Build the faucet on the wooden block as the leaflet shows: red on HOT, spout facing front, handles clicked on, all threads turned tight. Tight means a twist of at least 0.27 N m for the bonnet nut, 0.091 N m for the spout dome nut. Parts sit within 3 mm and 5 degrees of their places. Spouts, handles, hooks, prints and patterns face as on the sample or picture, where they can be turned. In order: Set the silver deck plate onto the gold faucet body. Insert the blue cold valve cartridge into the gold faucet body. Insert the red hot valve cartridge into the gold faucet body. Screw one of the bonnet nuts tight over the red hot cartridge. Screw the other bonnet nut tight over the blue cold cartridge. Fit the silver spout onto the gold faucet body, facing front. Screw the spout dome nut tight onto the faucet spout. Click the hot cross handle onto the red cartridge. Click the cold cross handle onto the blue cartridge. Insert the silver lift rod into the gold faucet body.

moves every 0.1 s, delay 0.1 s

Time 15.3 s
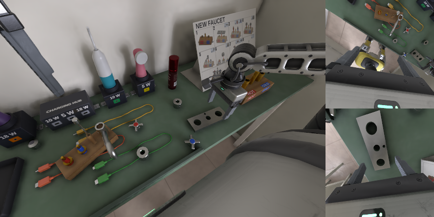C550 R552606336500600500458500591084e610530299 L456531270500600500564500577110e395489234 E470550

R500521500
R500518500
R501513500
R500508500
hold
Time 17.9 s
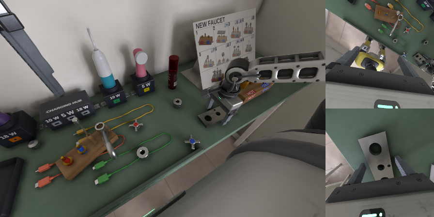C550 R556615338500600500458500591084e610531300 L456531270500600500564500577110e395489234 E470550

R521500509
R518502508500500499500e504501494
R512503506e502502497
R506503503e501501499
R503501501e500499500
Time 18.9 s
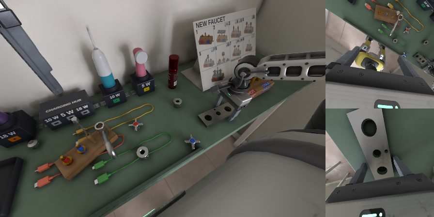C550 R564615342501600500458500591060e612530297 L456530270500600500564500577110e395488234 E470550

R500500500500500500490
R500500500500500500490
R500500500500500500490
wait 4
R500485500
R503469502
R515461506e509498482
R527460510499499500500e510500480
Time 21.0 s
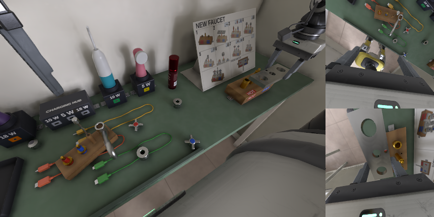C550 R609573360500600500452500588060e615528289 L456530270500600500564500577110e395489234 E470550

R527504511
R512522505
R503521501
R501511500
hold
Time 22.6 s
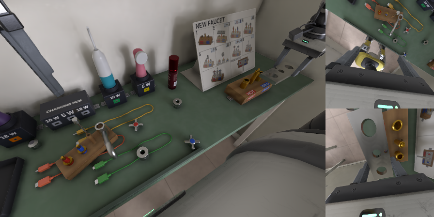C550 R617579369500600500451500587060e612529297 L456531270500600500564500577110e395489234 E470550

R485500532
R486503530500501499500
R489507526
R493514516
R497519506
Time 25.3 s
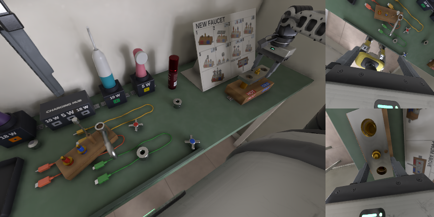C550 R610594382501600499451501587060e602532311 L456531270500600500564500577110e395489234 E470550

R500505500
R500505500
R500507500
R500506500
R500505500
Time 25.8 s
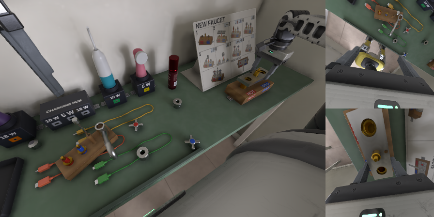C550 R610597382501600499451501587060e602533311 L456531270500600500564500577110e395489234 E470550

R500505500
R500505500
R500505500
R500506500
R500506500
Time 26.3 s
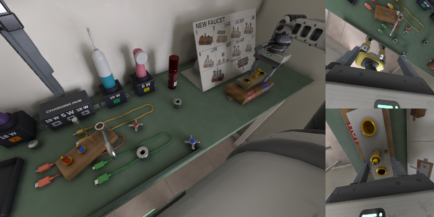C550 R610600382501600500451501587060e601533312 L456531270500600500564500577110e395489234 E470550

R499505500
R499505500
R500505499
R501505499
R500505500
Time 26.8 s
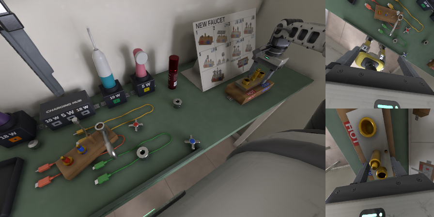C550 R610603382501600500451501587060e601534312 L456531270500600500564500577110e395489234 E470550

R500506500
R500506500
R500505500
R500507500
R500501501500500500500
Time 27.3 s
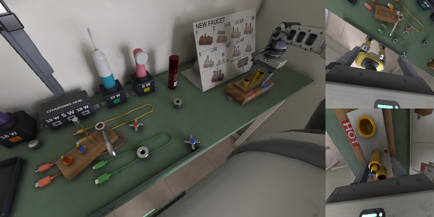C550 R610605383501600500451500587060e601535313 L456531270500600500564500577110e395489235 E470550

R500501500
hold
hold
hold
hold
R500500500
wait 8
R500500500500500500514
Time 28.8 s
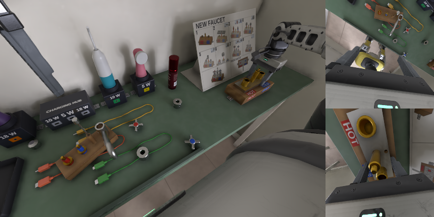C550 R610605382501600500451500587060e601534312 L456531270500600500564500577110e395489234 E470550

hold
hold
hold
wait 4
Re499506499
hold
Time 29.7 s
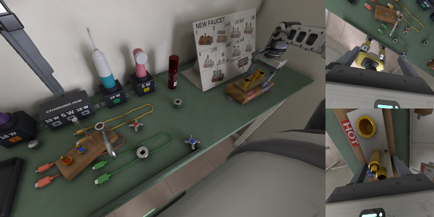C550 R610605382501600500451500587074e601535312 L456531270500600500564500577110e395489234 E470550

hold
Re500505498
hold
R500500500e499509500
R499499501500500501500e499509500
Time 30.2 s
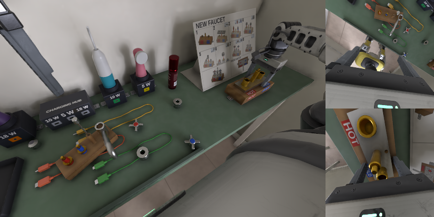C550 R610604383501600500451500587074e601538312 L456531270500600500564500577110e395489234 E470550

Re499510500
hold
Re499508499
hold
Re499509499
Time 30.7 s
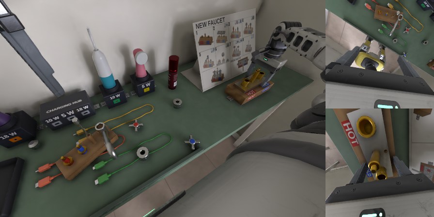C550 R610605382500600500451500587074e601543311 L456531270500600500564500577110e395489234 E470550

R500499501e497513501
Re496514500
Re496513500
R499500501e495513501
Re494514501
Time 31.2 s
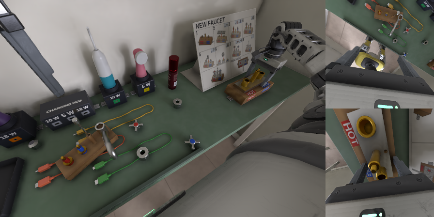C550 R610604383500600500451500587074e599549311 L456531270500600500564500577110e395489234 E470550

R500500500
hold
hold
hold
R500485500
R499470499500500500497e503492500
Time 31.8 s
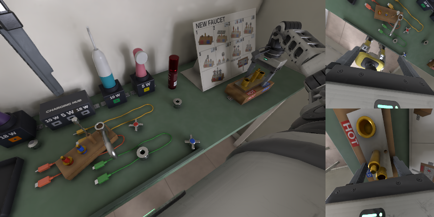C550 R610604382500600500451500587074e598550311 L456530270500600500564500577110e395489234 E470550

R492458497500503499500
R482456494500508499497
R471463491501513499500e513482491
R461475489501517500496e514479489
R456484487500519500500
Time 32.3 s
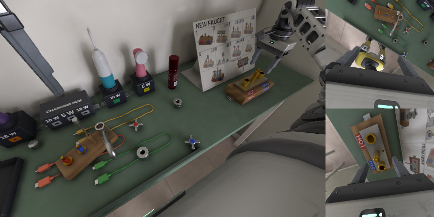C550 R601584380502600501463500593064e603542308 L456531270500600500564500577110e395489234 E470550

R455488486500519500497
R455489486501519500500e502497498
R456489487502519500496e500493502
R456490487501519500500e497495505
R456490487501519500496e494499508
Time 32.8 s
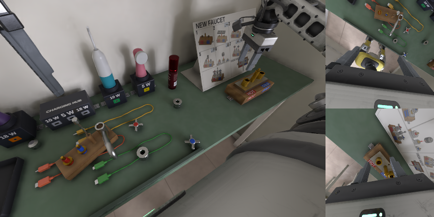C550 R575576372504600502501498600057e604539308 L456531270500600500564500577110e395489234 E470550

R456490487501519500500e491503511
R456489486502520500496e488507513
R456489486502520500500e485507515
R457490486501519500497e483504517
R457491486501519500500e482500518
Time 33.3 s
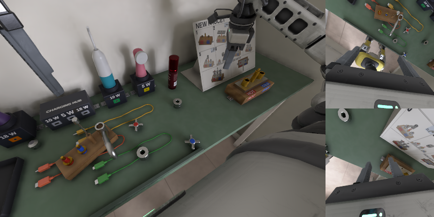C550 R554571365505600504533495594046e597542315 L456531270500600500564500577110e395489234 E470550

R457491485502519500497e481498518
R457491484502519500500e479498518
R458492484502519501500e478493518
R459494484502520501500e478490517
R459494482502520500496e476490517
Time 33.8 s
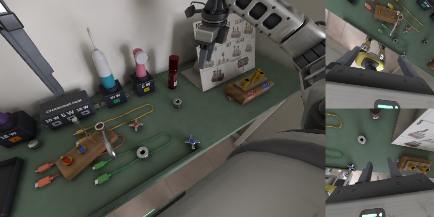C550 R531566356507600505563492577043e586538325 L456531270500600500564500577110e395489234 E470550

R459495481502519500500e472492517
R459495481502519500500e471493516
R459496480502519501500e469487515
R462497481502518501500e473483512
R477498488502512501500e483486507
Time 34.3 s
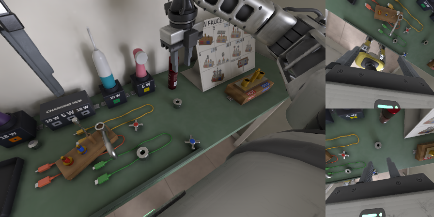C550 R507564345509599507587489548039e570533333 L456531270500600500564500577110e395489234 E470550

R492499496501504500497
hold
hold
hold
hold
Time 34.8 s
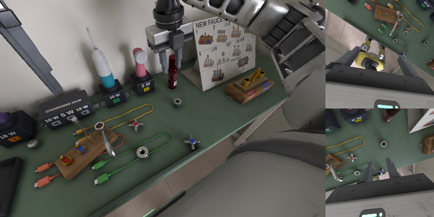C550 R505563344509599507589488545036e569530334 L456530270500600500564500577110e395489234 E470550

R484500491501508501500e488490504 Le500499500
R467499482502516501500e473480507
R459499477503519500500e465472507
R460500476503519500497e464470504
R462500476503519501500e465471501
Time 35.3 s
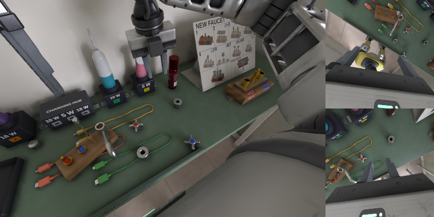C550 R488564334511599509598488517033e555520336 L456531270500600500564500577110e395489234 E470550

R463501476503519501500e462478499
R462502475503519501500e459487498
R462503474503519501500
R463503474503519501500
R463503474503519501500
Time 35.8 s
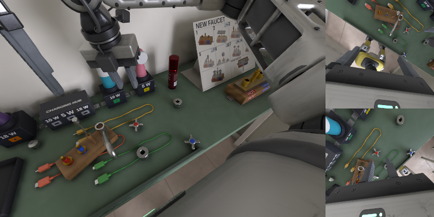C550 R470564321512599510598489485033e533513334 L456531270500600500564500577110e395489234 E470550

R463504473503519501500
R463504473503519502500
R463504473503518502500
R463504473504518501500
R463504473504519501500
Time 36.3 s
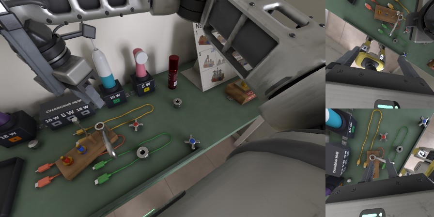C550 R448567305515598512586493449033e510512326 L456531270500600500564500577110e395489234 E470550

R463504473504519502500
R464507474504518502500
R466512475503518502500
R473527480503515502500
R481539487502511501500
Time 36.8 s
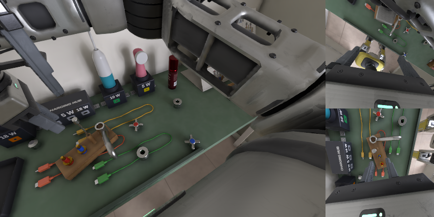C550 R432573293516598513567499426033e491515311 L456531270500600500564500577110e395489234 E470550

R492541495501505501500
R500534500
R502522502500500501500
R501510501
R500503501
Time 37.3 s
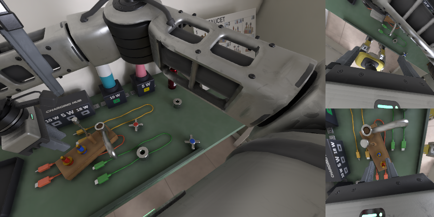C550 R430588292515598513564500423033e488523310 L456531270500600500564500577110e395489234 E470550

hold
hold
R501500500
hold
R500500500
R500502501
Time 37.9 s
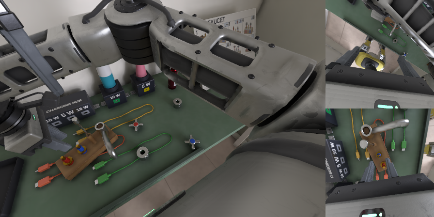C550 R430589292515598513564500423033e489523310 L456531270500600500564500577110e395489234 E470550

R500510502
R501519504501500499500
R502524504
R503526504
R504525504
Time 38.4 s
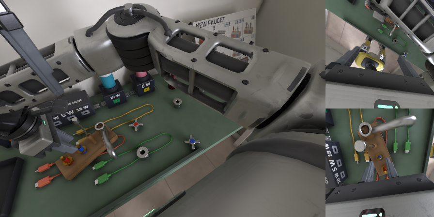C550 R431598294516598514564500423033e488528311 L456531270500600500564500577110e395489234 E470550

R504522503
R503515502
R501509501
hold
R500501500
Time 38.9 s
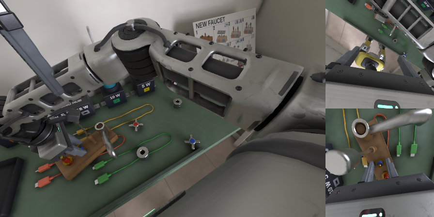C550 R432605295516598514564500423033e489532311 L456531270500600500564500577110e395489234 E470550

hold
R500500500500500500467
hold
hold
hold
hold
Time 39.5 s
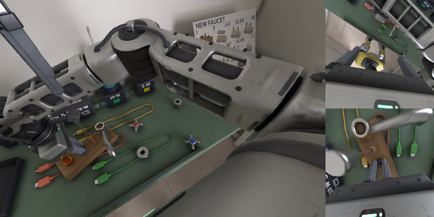C550 R432605295516598514564500423013e489532311 L456531270500600500564500577110e395489234 E470550

hold
R500492500
R500483500
R500477500
R500474500
R500465500
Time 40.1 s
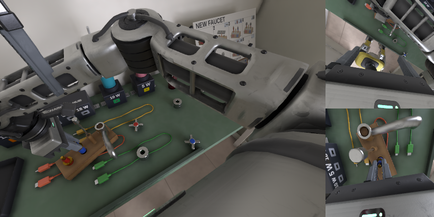C550 R432595295516598514564500423013e490527312 L456531270500600500564500577110e395489234 E470550

R500455500
R501448502
R503447504
R507448509500499500500
R511450514500498500500e514469504
